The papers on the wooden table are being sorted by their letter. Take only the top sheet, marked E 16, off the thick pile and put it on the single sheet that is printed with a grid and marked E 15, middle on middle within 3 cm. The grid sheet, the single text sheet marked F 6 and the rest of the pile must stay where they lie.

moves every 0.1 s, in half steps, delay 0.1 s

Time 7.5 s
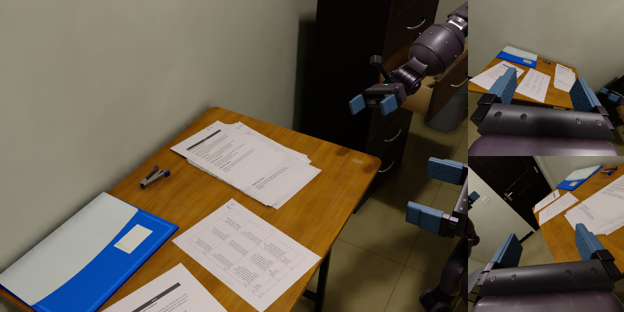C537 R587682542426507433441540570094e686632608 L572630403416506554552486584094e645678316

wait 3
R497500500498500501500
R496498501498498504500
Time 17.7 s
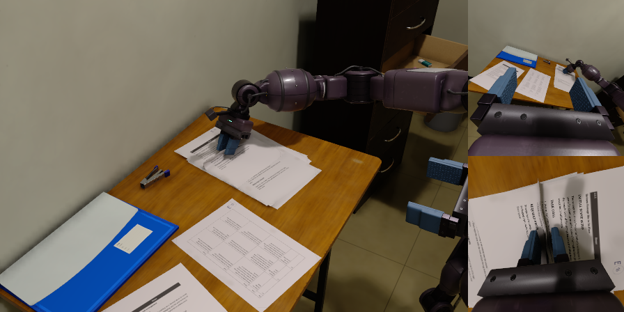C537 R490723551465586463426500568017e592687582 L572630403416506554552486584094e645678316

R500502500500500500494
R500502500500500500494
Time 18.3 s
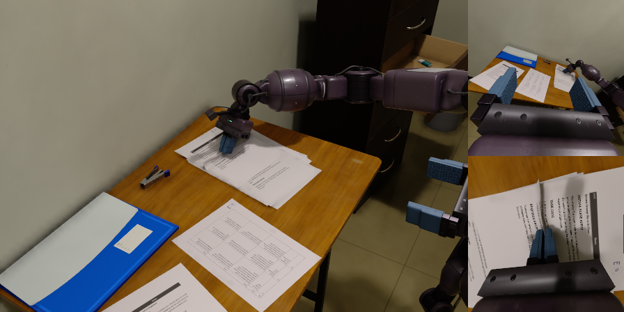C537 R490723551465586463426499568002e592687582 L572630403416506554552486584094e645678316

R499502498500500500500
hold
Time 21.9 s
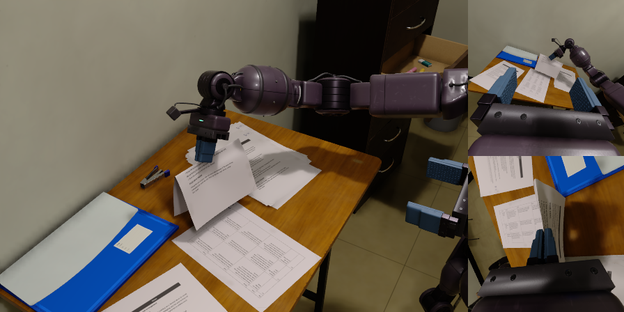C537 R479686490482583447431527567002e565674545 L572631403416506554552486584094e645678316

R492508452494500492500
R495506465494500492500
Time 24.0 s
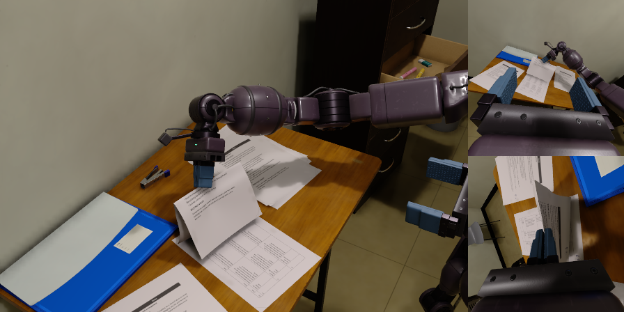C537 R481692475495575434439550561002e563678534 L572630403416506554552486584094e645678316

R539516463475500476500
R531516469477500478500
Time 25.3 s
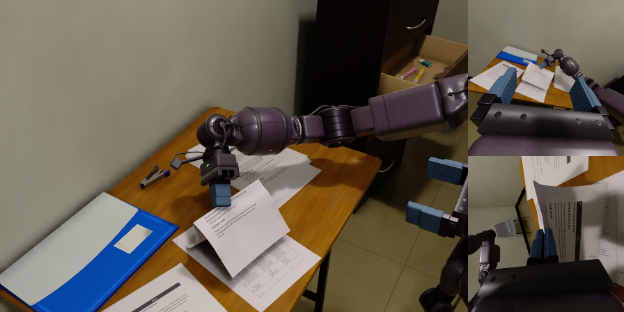C537 R491697465510558419452574547002e566690533 L572630403416506554552486584094e645678316

hold
R510510490
R519520482
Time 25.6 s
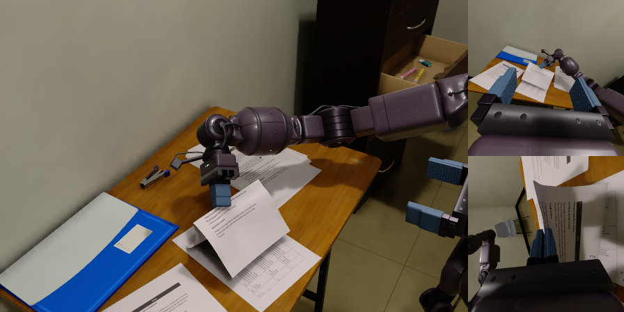C537 R491697465510558419452574547002e566690533 L572630403416506554552486584094e645678316

R524528475501500502500
R522526477505500506500
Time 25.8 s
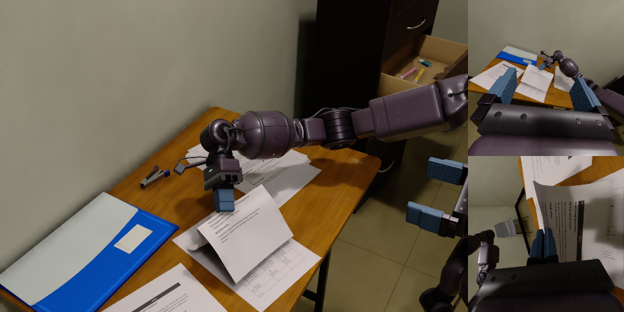C537 R493700463510558419452574548002e567692533 L572631403416506554552486584094e645678316

R522528479514500514500
R520526484522500523500
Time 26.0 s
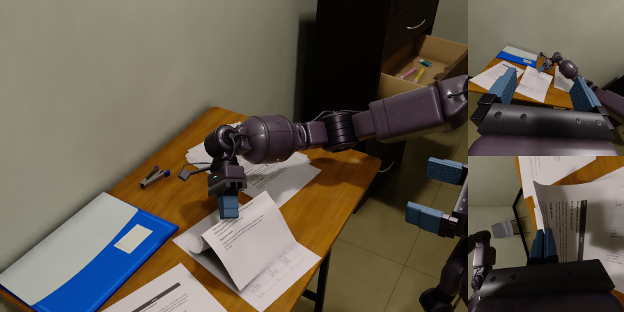C537 R496703460508561421450571550002e568695534 L572631403416506554552486584094e645678316

R517528486527500527500
R514528486527500527500
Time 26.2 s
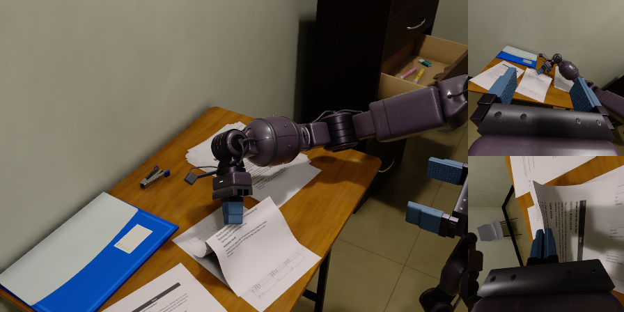C537 R498706458502568427444561556002e569696535 L572630403416506554552486584094e645678316

R513532487527500527500
R511532488527500527500
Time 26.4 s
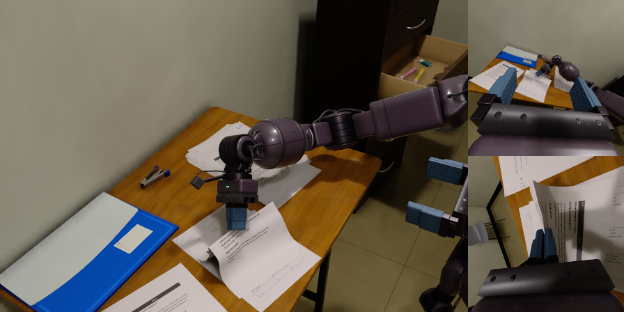C537 R499709457495575434439550561002e570696537 L572630403416506554552486584094e645678316

R510532490527500527500
R508532491526500528500e504508502
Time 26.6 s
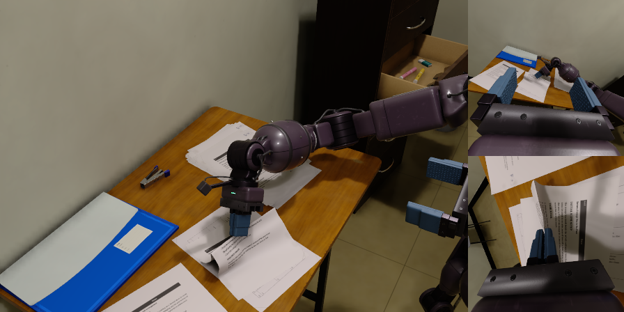C537 R500712456487580442434537566002e570696538 L572630403416506554552486584094e645678316

R508534494526500528500
R506534495527500527500
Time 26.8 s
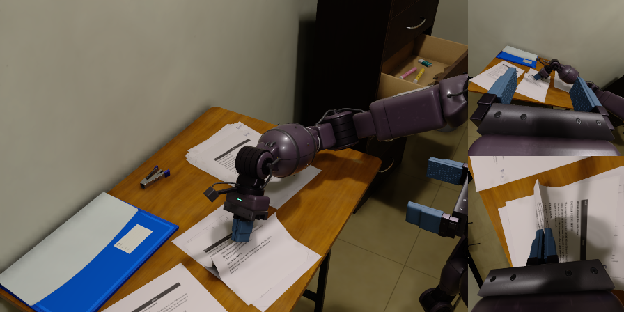C537 R501716455479584449431524569002e570697539 L572630403416506554552486584094e645678316

R503532497525500524500
R503530497521500519500
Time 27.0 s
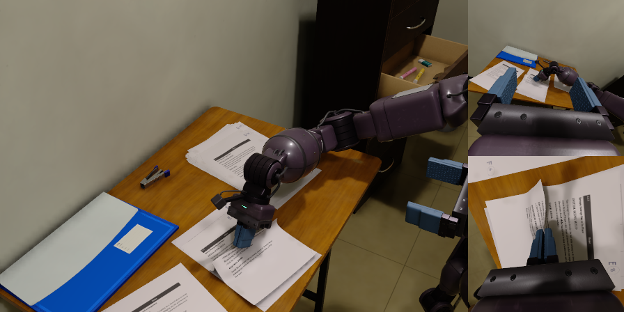C537 R502719454470586458430510570002e571697539 L572631403416506554552486584094e645678316

R502520499512500511500
R500508500504500505500
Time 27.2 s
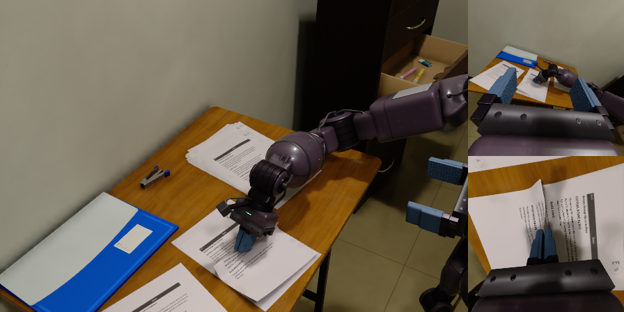C537 R502723454465586464429501571002e571698539 L572630403416506554552486584094e645678316

hold
R500500500
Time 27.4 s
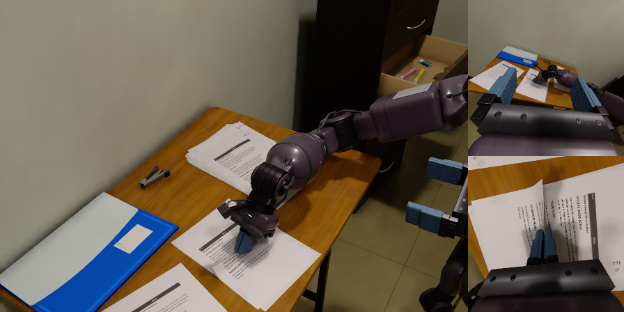C537 R502723454464586464429500571002e571698539 L572630403416506554552486584094e645678316

R499500498500500500538
hold
R500500500
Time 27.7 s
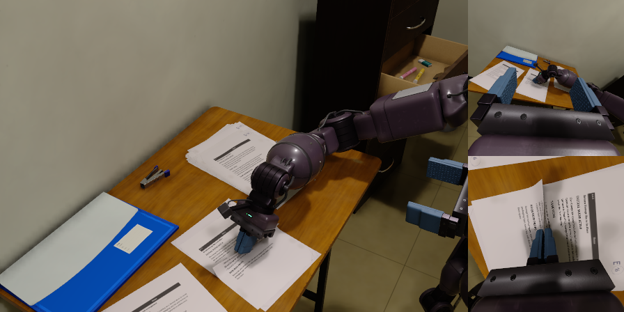C537 R502723454464586464429500571002e571698539 L572630403416506554552486584094e645678316

hold
hold
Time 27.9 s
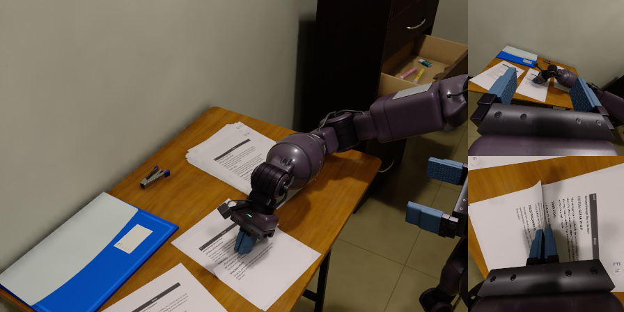C537 R502723454464586464429500571010e571698539 L572630403416506554552486584094e645678316

hold
hold
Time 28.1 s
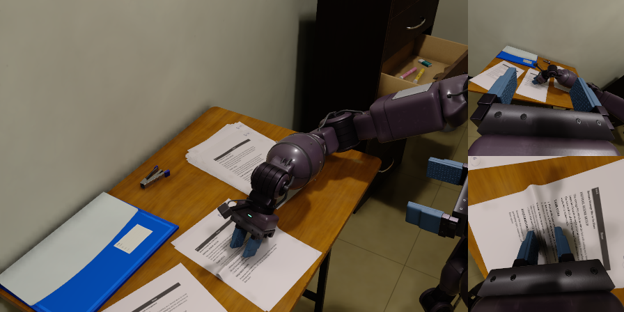C537 R502723454464586464429500571038e571698539 L572630403416506554552486584094e645678316

hold
R500498500
R500492500
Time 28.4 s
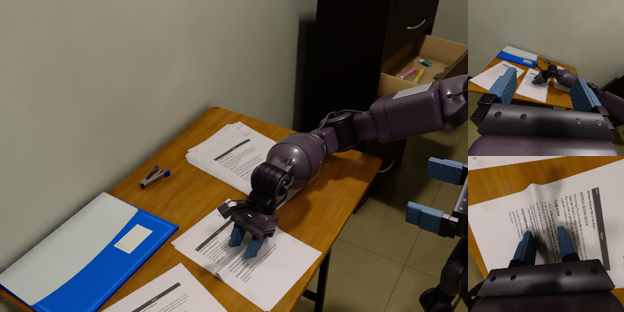C537 R502723454464586464429500571040e571698539 L572630403416506554552486584094e645678316

R500482500
R501468502
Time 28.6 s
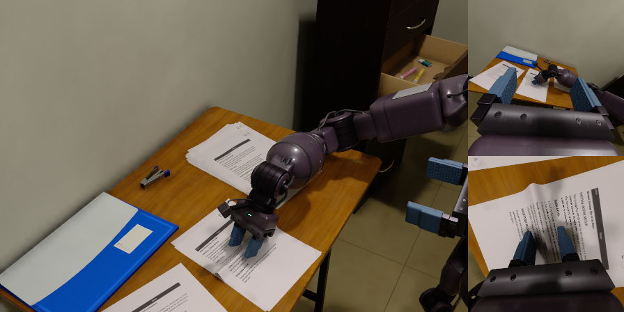C537 R502722454464586464429500571040e571698539 L572630403416506554552486584094e645678316

R501454502
R504436505
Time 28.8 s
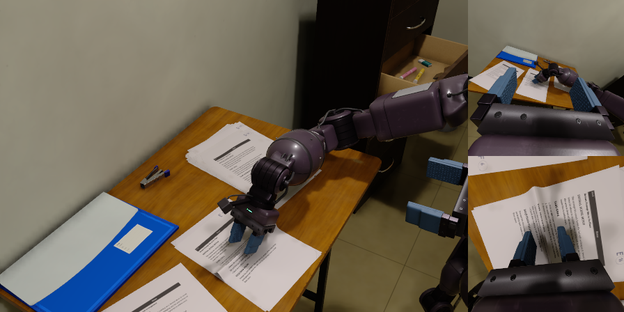C537 R502718454464586464429500571040e570696539 L572630403416506554552486584094e645678316

R506424508
R509416511
